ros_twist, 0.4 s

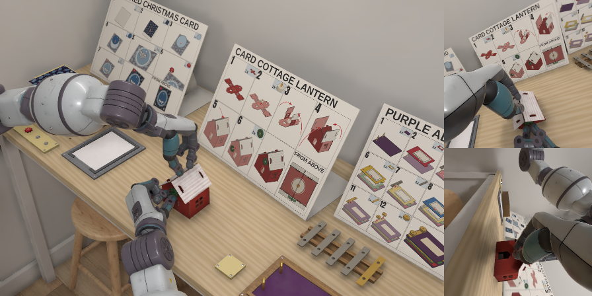R 716 15 67, 87 24 -44, -6 92 39, 0, tips 21 47 153, 25 67 156, 9 54 87. L 779 23 124, 3 -14 -99, -99 -15 0, 2, tips 21 -41 153, 24 -74 155, 9 -54 93. Base. Camera 150 -786 1006, 53 57 -63, 73 -68 0

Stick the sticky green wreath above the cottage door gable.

right_twist: {linear: {x: 0.011, y: -0.001, z: -0.002}, angular: {x: 0.00, y: 0.00, z: 0.00}}
right_gripper: {position: 0.000}
right_thumb: {thumb_x: 0.000, thumb_y: 0.000, thumb_z: 0.000}
right_index: {index_x: 0.000, index_y: 0.000, index_z: 0.000}
right_middle: {middle_x: 0.000, middle_y: 0.000, middle_z: 0.000}
left_twist: {linear: {x: 0.000, y: 0.000, z: 0.000}, angular: {x: 0.00, y: 0.00, z: 0.00}}
left_gripper: {position: 0.004}
left_thumb: {thumb_x: 0.000, thumb_y: 0.000, thumb_z: 0.000}
left_index: {index_x: 0.000, index_y: 0.000, index_z: 0.003}
left_middle: {middle_x: 0.000, middle_y: 0.000, middle_z: 0.000}
cmd_vel: {linear: {x: 0.000, y: 0.000}, angular: {z: 0.000}}
